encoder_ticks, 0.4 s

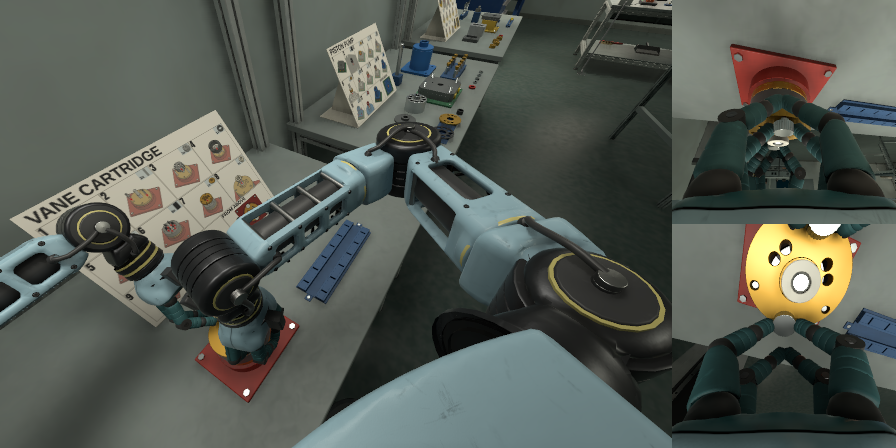R joints 82 26 -90 127 -98 92 -32, 301 -27 114, 0 0 -100, 68 -73 0, 17, tips 19 -16 130, 19 17 130, -19 6 130, -19 -4 131. L joints 78 29 -86 90 -72 85 5, 408 30 105, -38 -27 -88, 58 -82 0, 0, tips 19 3 130, 19 -6 130, -19 -17 131, -19 17 131. Torso joints 678. Base. Camera 116 -45 574, 53 -38 -76, -58 -81 0
2985,2342,1024,3488,937,3090,1682,17,19,-16,130,19,17,130,-19,6,130,-19,-4,131,2938,2373,1066,3071,1223,3018,2102,0,19,3,130,19,-6,130,-19,-17,131,-19,17,131,678,0,0,2048

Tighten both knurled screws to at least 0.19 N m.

2985,2342,1024,3487,937,3091,1684,2,19,7,119,15,-19,107,-19,-27,105,-19,30,104,2951,2284,1058,2968,1224,3109,1912,0,19,-19,115,19,27,105,-19,19,109,-19,-19,109,678,0,0,2048
